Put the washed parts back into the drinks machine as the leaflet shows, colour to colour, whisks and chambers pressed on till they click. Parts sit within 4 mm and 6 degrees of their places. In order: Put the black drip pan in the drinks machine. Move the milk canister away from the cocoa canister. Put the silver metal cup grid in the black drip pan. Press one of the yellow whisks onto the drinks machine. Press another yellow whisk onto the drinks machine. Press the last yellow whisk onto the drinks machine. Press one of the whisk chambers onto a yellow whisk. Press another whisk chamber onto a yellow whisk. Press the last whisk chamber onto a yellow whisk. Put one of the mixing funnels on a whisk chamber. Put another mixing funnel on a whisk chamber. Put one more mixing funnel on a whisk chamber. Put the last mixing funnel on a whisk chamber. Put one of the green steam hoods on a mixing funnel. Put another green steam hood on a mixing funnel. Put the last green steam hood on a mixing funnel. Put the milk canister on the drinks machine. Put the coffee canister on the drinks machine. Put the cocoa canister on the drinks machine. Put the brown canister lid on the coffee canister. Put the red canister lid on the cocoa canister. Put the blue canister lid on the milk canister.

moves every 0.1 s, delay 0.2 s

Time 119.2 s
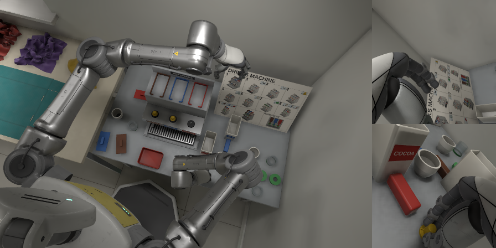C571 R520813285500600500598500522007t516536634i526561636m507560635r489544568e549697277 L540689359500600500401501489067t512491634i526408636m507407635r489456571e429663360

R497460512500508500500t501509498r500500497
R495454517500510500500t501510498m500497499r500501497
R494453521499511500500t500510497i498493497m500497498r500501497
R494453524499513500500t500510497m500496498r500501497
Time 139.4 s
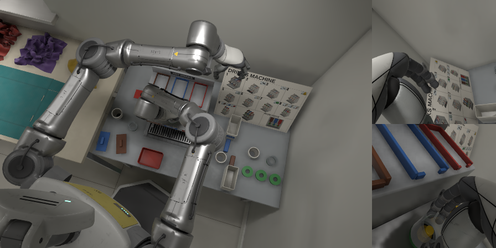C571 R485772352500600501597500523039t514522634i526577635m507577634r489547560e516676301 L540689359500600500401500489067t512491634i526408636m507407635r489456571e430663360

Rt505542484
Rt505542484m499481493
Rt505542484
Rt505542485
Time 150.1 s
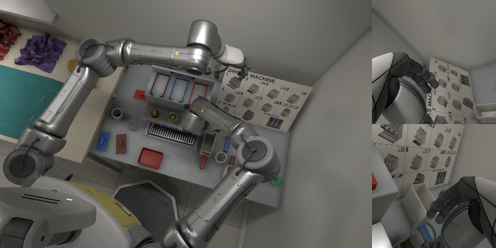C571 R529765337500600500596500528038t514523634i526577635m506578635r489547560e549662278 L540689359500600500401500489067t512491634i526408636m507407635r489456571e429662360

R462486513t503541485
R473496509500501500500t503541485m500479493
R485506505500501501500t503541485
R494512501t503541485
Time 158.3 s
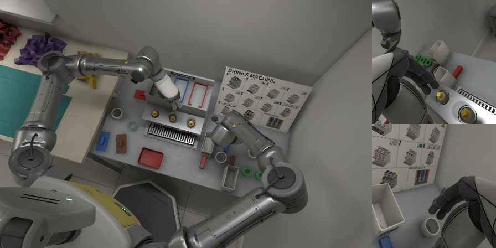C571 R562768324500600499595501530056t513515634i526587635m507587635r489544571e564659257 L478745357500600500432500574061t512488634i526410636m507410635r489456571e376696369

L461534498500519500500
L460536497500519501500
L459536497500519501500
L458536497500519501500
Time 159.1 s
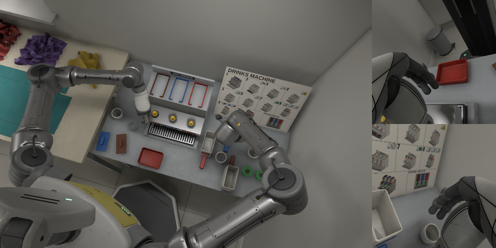C571 R564768326500600500595500530056t513515634i526587635m507587635r489544571e565660257 L445775355501600500480500598061t512488634i526410636m507410635r489456571e360707364

L463533498500513501500e488507494
L470529498500510500500
L477526498500508500500
L486521498501505501500
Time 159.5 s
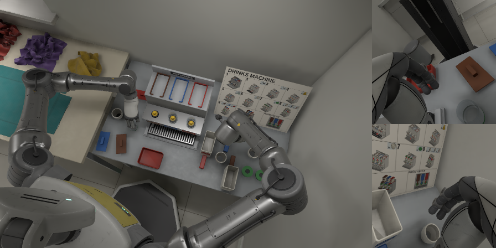C571 R564768326500600500595500530056t513515634i526587635m507587635r489544571e565660257 L430789355501600499499501600061t512488634i526410636m507410635r489456571e354711361

L493515498501503501500
L498508499
hold
hold
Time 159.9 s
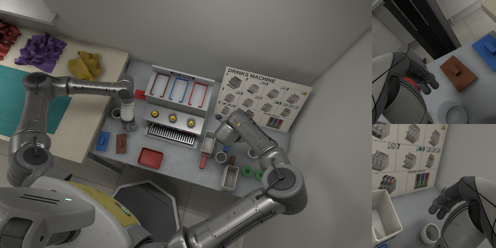C571 R564768326500600500595500530056t513515634i526587635m507587635r489544571e565660257 L426796355500600500504500600061t512488634i526410636m507410635r489456571e353714359

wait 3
L501499499
hold
L501499499
hold
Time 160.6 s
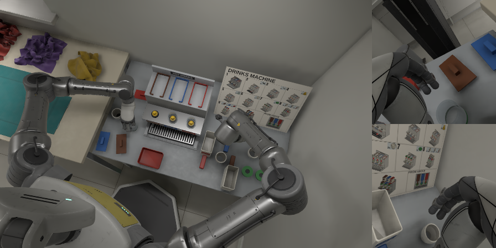C571 R564768326500600500595500530056t513515634i526587635m507587635r489544571e565660257 L426796355500600500504500600061t512488634i526410636m507410635r489456571e353714359

hold
L500506500
L500515500
L500522500
L500525500
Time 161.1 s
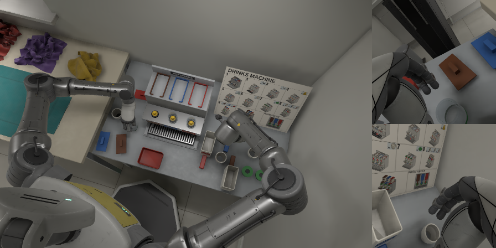C571 R564768326500600500595500530056t513515634i526587635m507587635r489544571e565660257 L426799355500600500504500600061t512488634i526410636m507410635r489456571e354716359

L501522499
L501516499
L500508499
hold
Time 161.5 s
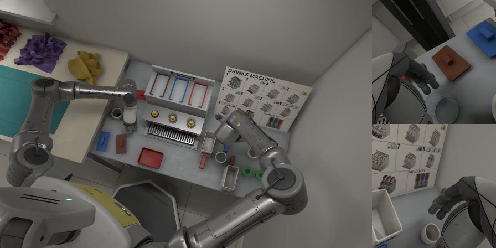C571 R564768326500600500595500530056t513515634i526587635m507587635r489544571e565660257 L427808355500600500504500600061t512488634i526410636m507410635r489456571e357721357

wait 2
Lt501496500i500503500m500503500
Lt501494500i500505500m500505500
Li500505500m500505500
Lt501496500i500505500m500505500
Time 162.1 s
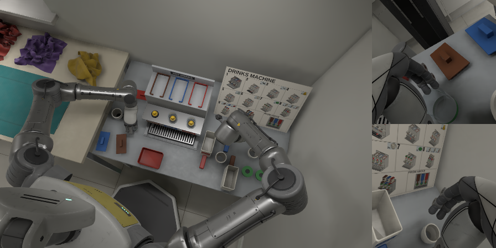C571 R564768326500600500595500530056t513515634i526587635m507587635r489544571e565660257 L427809355500600500504500600060t512487634i526411636m507411635r489456571e357721357

Lt501496500i500505500m500505500
Li500505500m500505500
Lt501497500i500506500m500505500
Lt500501500i500506500m500505500
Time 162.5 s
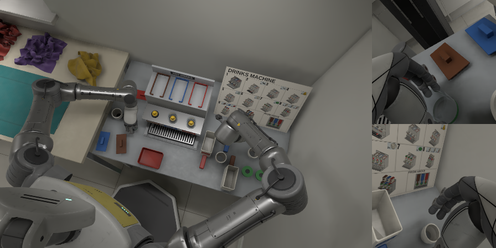C571 R564768326500600500595500530056t513515634i526587635m507587635r489544571e565660257 L427809355500600500504500600046t514480634i526418636m507418635r489456571e357721357

Lt500499500i500501500m500501500
Lt501482497i499507498m500506498r500500499
Lt503466491i498513497m499512496r500500497
Lt505457485i498520494m499518493
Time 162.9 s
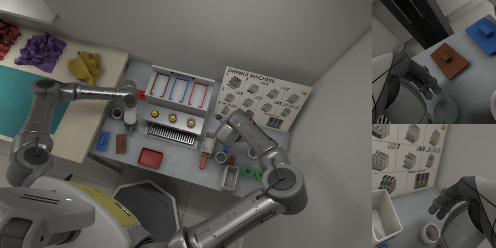C571 R564768326500600500595500530056t513515634i526587635m507587635r489544571e565660257 L427809355500600500504500600043t513481634i526422636m507422635r489456571e357721357

L500495499t504460486i498521494m499519493r500500497
L500486499t504459485i497524493m500521492r500500497
L502474499500498500500t504459485r500500497
L504464499500495500500t504459484r500499497
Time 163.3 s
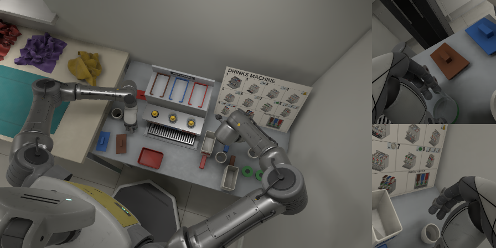C571 R564768326500600500595500530056t513515634i526587635m507587635r489544571e565660257 L427809355500600500504500600039t514477634i526422635m506422635r489456568e357721357

L508456500500492500500t504459484r500499497e495477508
L510450501500490500500t504459484r500499497e494474508
L514446501499488500500t504459485r500499497e496474508
L516446500499487500500t504459485
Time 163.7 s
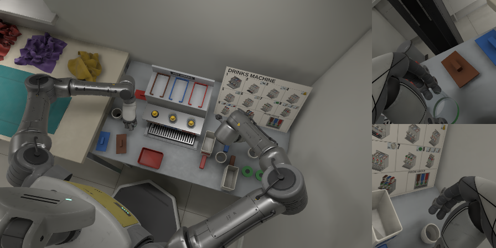C571 R564768326500600500595500530056t513515634i526587635m507587635r489544571e565660257 L429793355500600501496499600039t514477634i526422635m507422635r489455564e353711360

L520448501500486500500t504459485r500499498
L523450502500486500500t504459484r500499499
L529454503499486499500t504459484
L536462503499486499500t504459484
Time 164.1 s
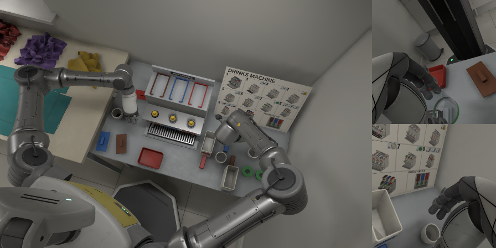C571 R564768326500600500595500530056t513515634i526587635m507587635r489544571e565660257 L436771356500600501478499597039t514477634i526422635m507422635r489454561e352701363

L542473503500487500500t504459485
L546484504500489500500t504459485e536500510
L539494503500492500500t504459485
L527504502500494500500t504459484
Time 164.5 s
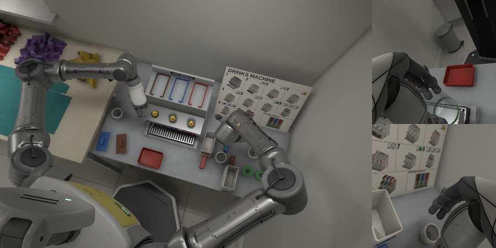C571 R564768326500600500595500530056t513515634i526587635m507587635r489544571e564660257 L449758358500600500461500592039t514477634i526422635m507422635r489454560e358699365

L514511500500496499500t504459484
L504514499t504459484
L499512499501499499500t504459485
R500499499 Lt504459485
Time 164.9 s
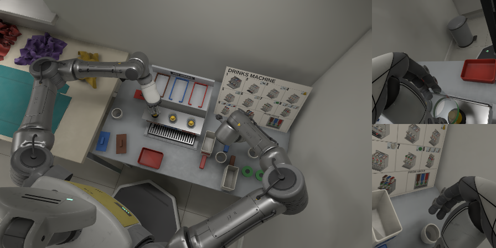C571 R564768326500600500595500530056t513515634i526587635m507587635r489544571e565660257 L462760359499600499453500588039t514477634i526422635m507422635r489454560e368702367

Lt504459485
Lt504459484
Lt504459484
L500503499t503459485
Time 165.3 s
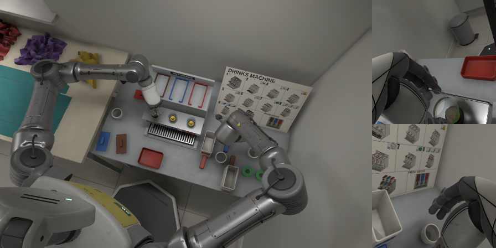C571 R564768326500600500595500530056t513515634i526587635m507587635r489544571e565660257 L462762359500600500452500588039t514477634i526422635m507422635r489454560e367703367

L500510498t503459485
L501515498t503459485
L501516498t503459484
L500513499t503459484
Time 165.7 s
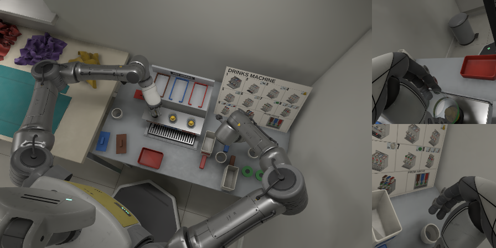C571 R564768326500600500595500530056t513515634i526587635m507587635r489544571e565660257 L462765359500600500452500588039t514477634i526422635m507422635r489454560e368705366

L500508499t503459485
L500505499t503459485
L500503498t503459485
L499502498t503459484
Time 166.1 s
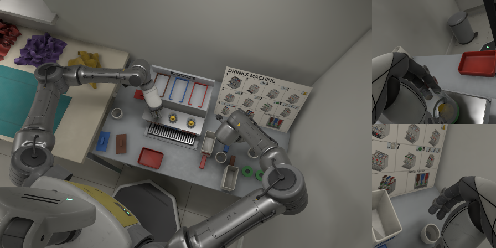C571 R564768326500600500595500530056t513515634i526587635m507587635r489544571e565660257 L462770359500600500452500588039t514477634i526422635m507422635r489454560e369707366

L499501499t503459484
Lt503459485
Lt503459485
Lt503459485
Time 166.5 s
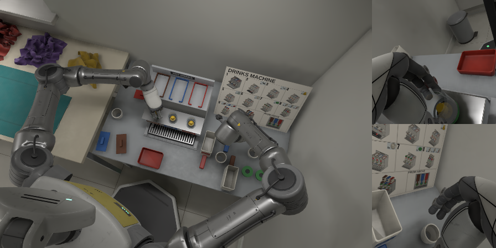C571 R564768326500600500595500530056t513515634i526587635m507587635r489544571e565660257 L462771359500600500452500588039t514477634i526422635m507422635r489454560e369708365

L500501498t503459484
L500504499t503459484
L500507499t503459485
L500509499t503459485
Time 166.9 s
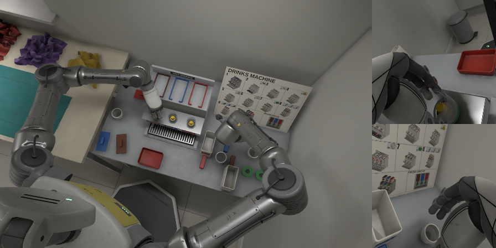C571 R564768326500600500595500530056t513515634i526587635m507587635r489544571e565660257 L462771359500600500452500588039t514477634i526422635m507422635r489454560e369708365

L500512499t503458485i497522494
L500516499500500500500t505458484
L499516499t505458484
L500515499t505457484m499519494
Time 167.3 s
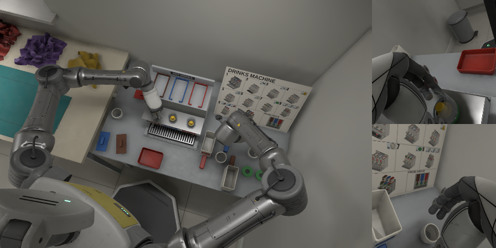C571 R564768325500600500595500530056t513515634i526587635m507587635r489544571e564660257 L462772359501600501452500588039t514478634i526423635m507423634r489454560e369709365

L500512500t505457484
L500507500t505457485
L500502500t505457485
L500498500t505457484
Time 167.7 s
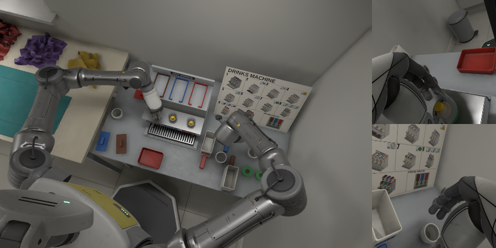C571 R564768325500600500595500530056t513515634i526587635m507587635r489544571e564660257 L462773358501600501452500588039t514479634i526423635m506424633r489454560e369709365

L500496500t505457485
Lt505457485
Lt505458485i497522494
Lt505458485m500520493
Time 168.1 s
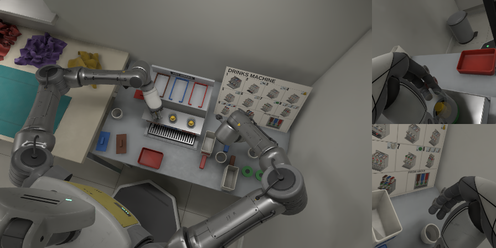C571 R564768326500600500595500530056t513515634i526587635m507587635r489544571e565660257 L462772359500600500452500588039t514478634i526423635m506423634r489454560e369709365

Lt505458485
Lt505458485
Lt505458485
R502502497500501500500t499497500i500504500m500503500 Lt502478495i498511498m499510497
R508507495500502500500t499493500i500507500m500507500 Lt500499500i500501500m500501500
R515513492500505500500t499493500i500507500m500507500 Lt500501500i500499500m500499500
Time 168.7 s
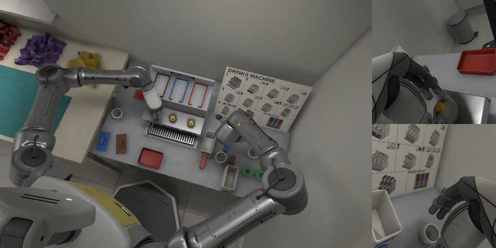C571 R565768326500600500596500530057t513514634i526588635m507588635r489544571e565660257 L462772359501600500452500588039t514478634i526423635m507423635r489454560e368709365

R522519490500507500500
R528525488500510500500 Lt500500499i500499500
R533529485500513500500 Lm500499500
R533530485501515499500 Lt499504500i500496500m500496500
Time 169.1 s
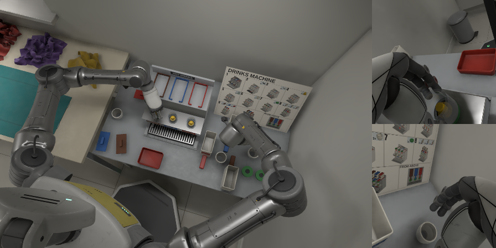C571 R573776322500600500598501520071t512507634i526595635m507595635r489544571e566666256 L462772359501600500452500588044t513481634i527420636m507421635r489454560e368708365

R532528485501514499500 Lt499507500i499492499m500491500r500502505
R527525488500511499500 Lt499506500i499492499r500501506
R521523490500508500500 Lt500502500i499496500m500496500r500501506
R513519493501506500500 L499496498r500501506
